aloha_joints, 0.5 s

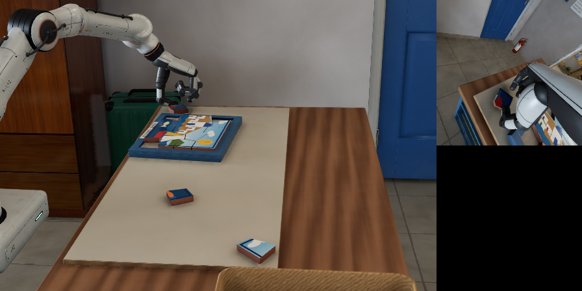R joints -66 44 63 -44 54 37, 453 706 41, 0 -1 -100, 86 51 0, 32, tips 22 30 159, 22 103 160, 9 62 105, -14 57 94, -30 55 84. Torso joints 385. Base. Camera 857 -1289 697, -13 92 -37, 99 13 -3
[-1.153, 0.764, 1.091, -0.773, 0.936, 0.639, 0.23, 0.022, 0.030, 0.159, 0.022, 0.103, 0.160, 0.009, 0.062, 0.105, -0.014, 0.057, 0.094, -0.030, 0.055, 0.084, 0.385, 0.000, 0.000, 0.000]

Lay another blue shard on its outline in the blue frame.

[-1.154, 0.763, 1.106, -0.776, 0.918, 0.660, 0.24, 0.023, 0.030, 0.159, 0.022, 0.104, 0.160, 0.009, 0.062, 0.106, -0.014, 0.058, 0.093, -0.030, 0.056, 0.084, 0.385, 0.000, 0.000, 0.000]
